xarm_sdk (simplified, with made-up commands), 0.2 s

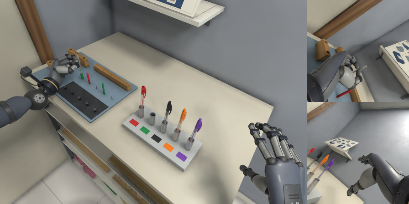R 541 -253 181, 67 61 -42, 31 28 91, 96, tips 15 -12 123, 21 106 124, 4 106 125, -13 107 122, -28 104 102. L 548 412 115, 94 -31 15, -31 -95 0, 0, tips 18 -36 107, 19 -55 109, 6 -44 65, -10 -43 57, -22 -41 52. Base. Camera 214 -182 553, 58 38 -72, 61 -79 8
right.set_servo_cartesian([541.3, -253.1, 180.6, 115.0, 0.0, 132.0])
right.set_gripper_position(850)
right.move_thumb(15.0, -12.1, 123.1)
right.move_index(21.1, 105.7, 124.2)
right.move_middle(4.0, 106.4, 125.3)
right.move_ring(-12.5, 106.7, 121.6)
right.move_little(-28.2, 104.4, 102.2)
left.set_servo_cartesian([547.9, 412.5, 114.8, -1.3, -81.4, 163.0])
left.set_gripper_position(0)
left.move_thumb(17.8, -36.3, 106.7)
left.move_index(18.6, -55.2, 108.5)
left.move_middle(6.1, -44.5, 64.5)
left.move_ring(-10.3, -42.5, 57.3)
left.move_little(-21.6, -41.3, 52.2)
base.move(0.0, 0.0, 0.0)

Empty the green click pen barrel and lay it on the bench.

right.set_servo_cartesian([541.5, -253.0, 180.5, 115.1, 0.0, 132.0])
right.move_thumb(14.9, -12.0, 123.1)
right.move_index(21.1, 105.6, 124.3)
right.move_middle(3.9, 106.3, 125.3)
right.move_ring(-12.6, 106.7, 121.6)
right.move_little(-28.2, 104.3, 102.2)
left.set_servo_cartesian([553.3, 415.3, 114.7, -1.6, -81.5, 163.3])
left.set_gripper_position(3)
left.move_thumb(17.6, -40.7, 104.5)
left.move_index(19.5, -50.2, 105.3)
left.move_middle(6.1, -44.6, 64.6)
left.move_ring(-10.6, -41.9, 57.8)
left.move_little(-20.8, -40.4, 52.8)
base.move(0.1, 0.0, 0.0)
